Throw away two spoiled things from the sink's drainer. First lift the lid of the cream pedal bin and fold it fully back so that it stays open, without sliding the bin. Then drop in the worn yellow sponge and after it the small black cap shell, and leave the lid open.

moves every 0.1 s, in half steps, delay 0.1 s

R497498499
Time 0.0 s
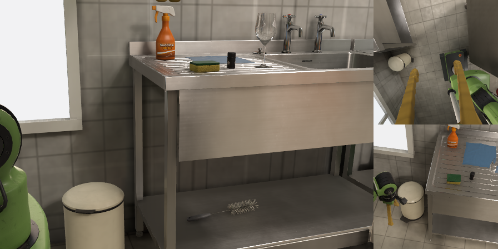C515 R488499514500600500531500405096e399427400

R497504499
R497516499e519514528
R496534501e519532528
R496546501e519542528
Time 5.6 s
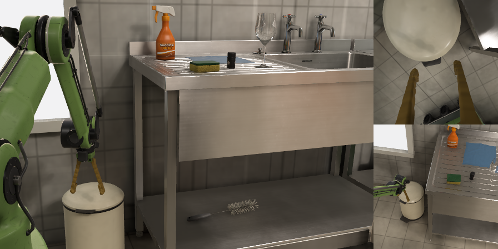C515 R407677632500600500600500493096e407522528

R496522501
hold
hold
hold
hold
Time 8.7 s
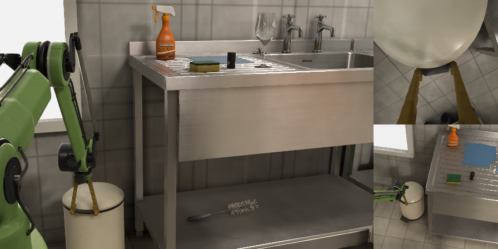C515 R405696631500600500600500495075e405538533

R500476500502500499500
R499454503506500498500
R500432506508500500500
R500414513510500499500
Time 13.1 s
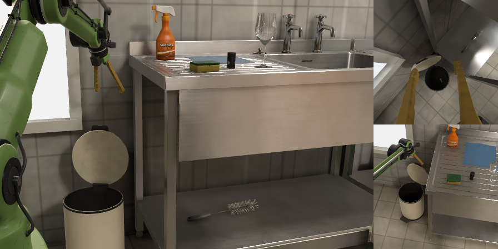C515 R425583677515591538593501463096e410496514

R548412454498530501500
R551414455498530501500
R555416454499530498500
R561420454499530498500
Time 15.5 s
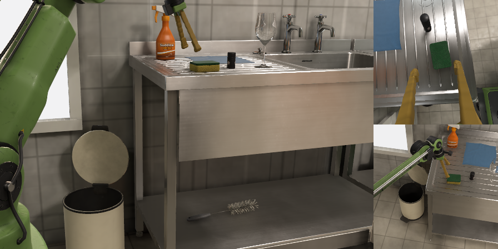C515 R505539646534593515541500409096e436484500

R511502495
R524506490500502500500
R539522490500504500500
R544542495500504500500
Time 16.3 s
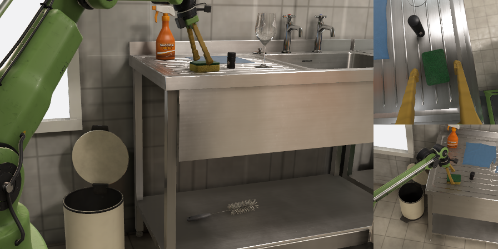C515 R516551645534593515539500408096e441487501

R503514503
hold
hold
R497498499500500500460
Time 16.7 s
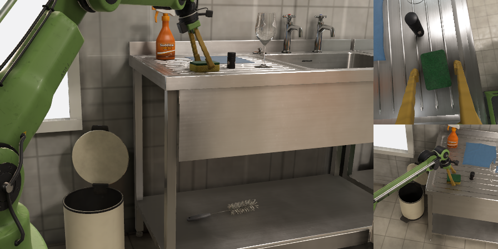C515 R517554645535593515539500408096e442488502

R497498499500500500460
R497498499500500500460
R498498501500500500460
R498496501500500500460
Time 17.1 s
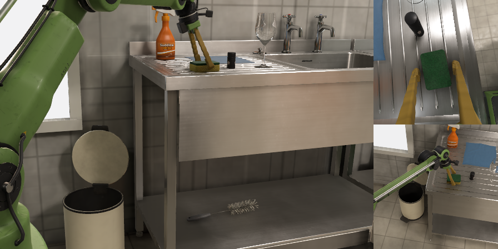C515 R517554645534593515539500408084e442488502

R497498499500500500465
hold
hold
hold
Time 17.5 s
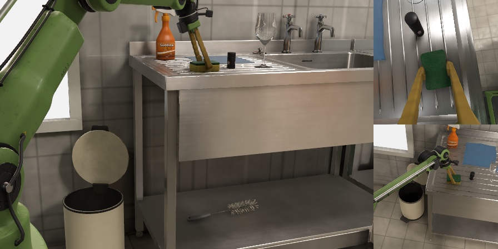C515 R517554645534593515539500408053e442488502

hold
R498496501
R496484499
R487470498
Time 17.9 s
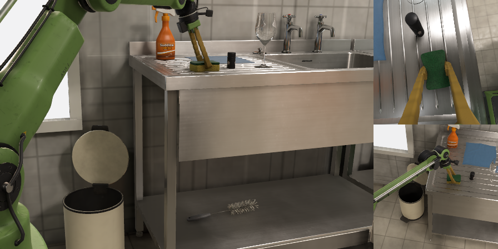C515 R517554645534593515539500408046e442488502

R466452492
R449444491
R449454491
R461474495
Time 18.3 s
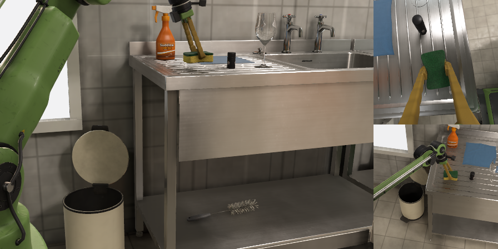C515 R510544644534593515539500408046e439484500

R478488496
hold
hold
hold
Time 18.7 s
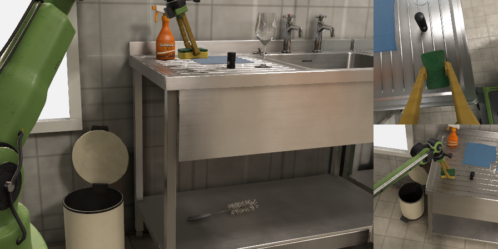C515 R506542643534593515539500408046e436482498

hold
hold
hold
R496498499
hold
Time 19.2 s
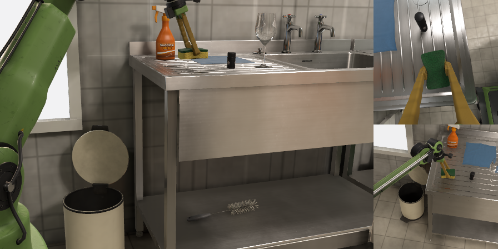C515 R506542643534593515539500408046e436482498

hold
hold
R482492497
R463488495
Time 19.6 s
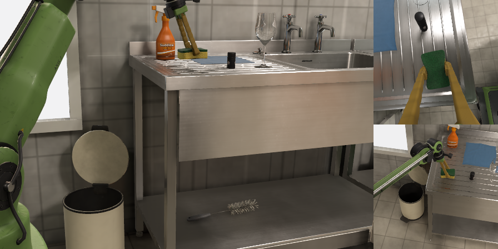C515 R506542643534593515539500408046e436482498

R431484492499496498500
R407484491499494498500
R390488488500492500500
R388498489500490500500
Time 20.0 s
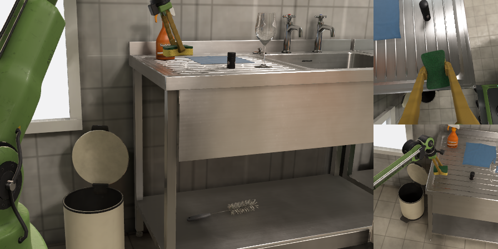C515 R490539641535592516541500409046e430476494

R386510491500488500500
R388518495501486502500
R390530496499486503500
R394542497498486501500
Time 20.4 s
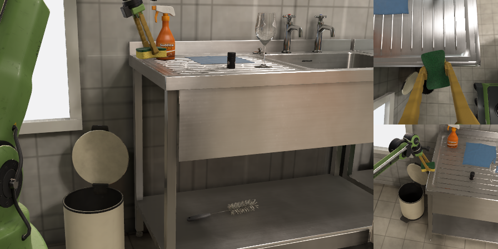C515 R466542639533592519550500413046e421469487

R405558504498486501500
R414568506501486502500
R426582510501484502500
R436590511499484503500
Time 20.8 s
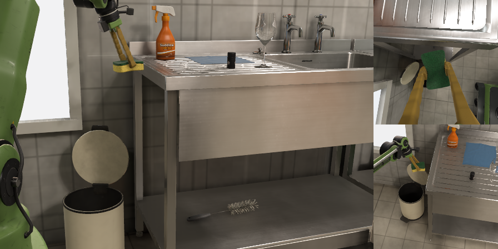C515 R447556640531592523559500419046e414468486

R448598514498484501500
R456600514498484501500
R460602514499484503500
R464604518499484503500
